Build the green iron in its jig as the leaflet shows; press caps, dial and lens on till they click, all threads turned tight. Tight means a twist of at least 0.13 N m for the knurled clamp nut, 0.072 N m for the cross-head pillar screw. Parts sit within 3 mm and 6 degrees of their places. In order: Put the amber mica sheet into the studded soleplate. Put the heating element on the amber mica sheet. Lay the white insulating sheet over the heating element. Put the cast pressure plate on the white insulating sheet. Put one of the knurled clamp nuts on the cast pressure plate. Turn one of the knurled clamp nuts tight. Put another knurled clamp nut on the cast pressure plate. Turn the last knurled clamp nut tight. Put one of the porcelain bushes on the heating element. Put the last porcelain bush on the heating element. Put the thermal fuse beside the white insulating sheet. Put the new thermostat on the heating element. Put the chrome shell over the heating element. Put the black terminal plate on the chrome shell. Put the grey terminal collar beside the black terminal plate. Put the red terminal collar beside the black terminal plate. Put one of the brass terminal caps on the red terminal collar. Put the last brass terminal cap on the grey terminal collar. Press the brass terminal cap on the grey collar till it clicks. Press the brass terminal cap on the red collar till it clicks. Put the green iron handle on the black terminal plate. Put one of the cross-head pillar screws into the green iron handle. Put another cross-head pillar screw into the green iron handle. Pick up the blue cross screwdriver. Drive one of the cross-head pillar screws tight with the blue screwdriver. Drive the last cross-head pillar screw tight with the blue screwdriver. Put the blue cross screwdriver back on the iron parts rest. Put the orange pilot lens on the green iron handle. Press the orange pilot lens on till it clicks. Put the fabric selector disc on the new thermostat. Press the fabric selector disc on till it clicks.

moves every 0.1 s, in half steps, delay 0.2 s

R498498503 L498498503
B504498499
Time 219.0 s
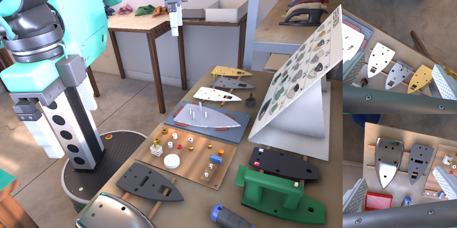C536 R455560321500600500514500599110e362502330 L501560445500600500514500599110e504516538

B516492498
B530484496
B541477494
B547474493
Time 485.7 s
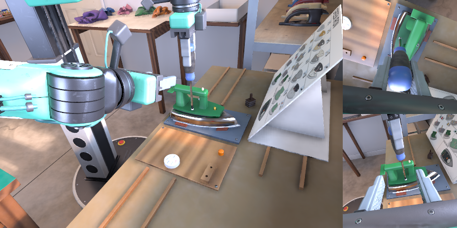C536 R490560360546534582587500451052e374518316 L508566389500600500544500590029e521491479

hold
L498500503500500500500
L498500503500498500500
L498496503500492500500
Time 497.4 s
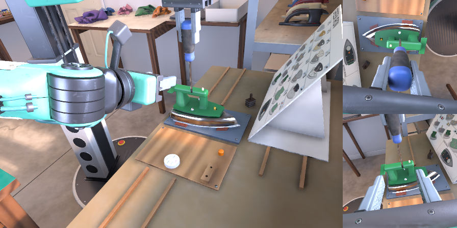C536 R490560360546534582587500451052e374518316 L508552390500600501413500550029e523486482

L515496536501384498500
L517500537503384499500
L516502531503386499500
L513508525500384500500
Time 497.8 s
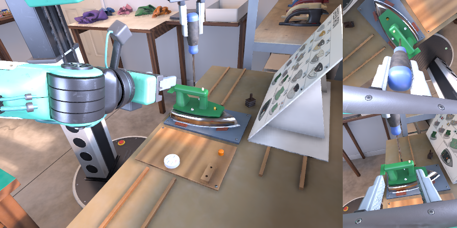C536 R490560360546534582587500451052e374518316 L511549396500600500405500469029e526485488

L507516519501384498500
L504526512501386498500
L498534506501384498500
L498536503500384500500
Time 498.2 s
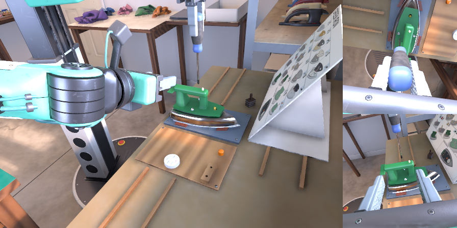C536 R490560360546534582587500451052e374518316 L515552401500600500459500409029e527487493

L497536501500386500500e492540497
L499534502500390500500
L499530502500404500500
L499518502500440500500
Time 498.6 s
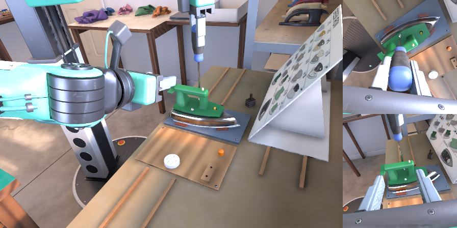C536 R490560360546534582587500451052e374518316 L515559401500600500540500408029e527494493

hold
hold
hold
L498506503
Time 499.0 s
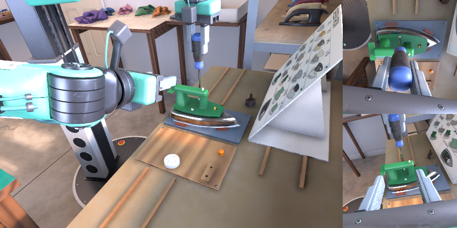C536 R490560360546534582587500451052e374518317 L515564401500600500577500436029e526498493

L497512505500506500500
L497510505498546499500
L498502503498592499500
L498502503498618499500
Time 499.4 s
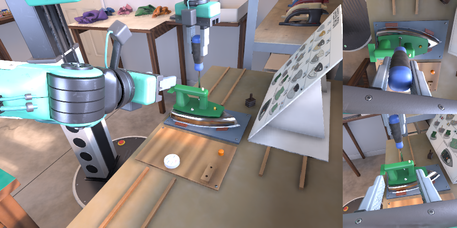C536 R490560360546534582587500451052e374518316 L515565401500600500573500432029e526499493

L499502502500622500500
L499502502499622502500
L498502503499620502500
L497500505497620501500
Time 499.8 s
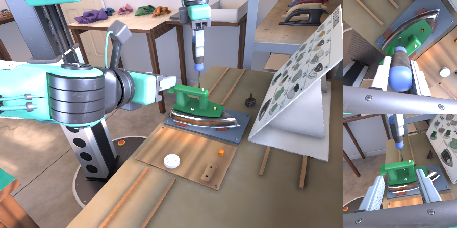C536 R490560360546534582587500451052e374518317 L515566401500600500500500400029e526496493

L495500504497620501500
L498500503499620502500
L496500502500622500500
L498500503499620502500
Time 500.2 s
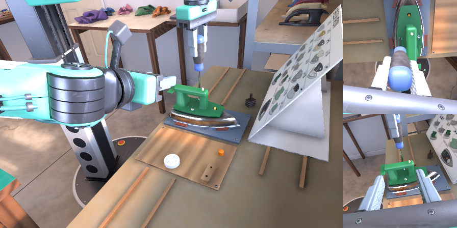C536 R490560360546534582587500451052e374518317 L515566401500600500423500436029e527493493

L498500503499620502500
L498500503501620503500
L498500503502622501500
L498500503502618501500
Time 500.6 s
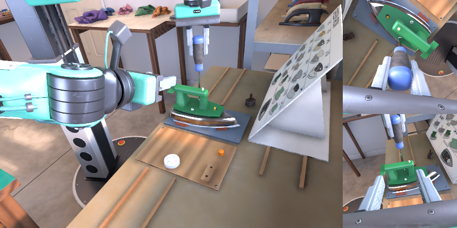C536 R490560360546534582587500451052e374518317 L515566401500600500402500518029e527491492

L498500503501618503500
L498500503499620502500
L498500503500620500500
L498500503500622500500
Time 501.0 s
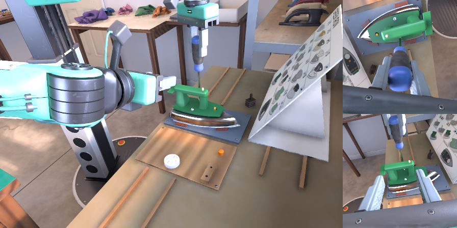C536 R490560360546534582587500451052e374518316 L515566401500600500450500587029e527489491

L498500503502620501500
L499500502502620501500
L498500503500612500500
L498500503500572500500
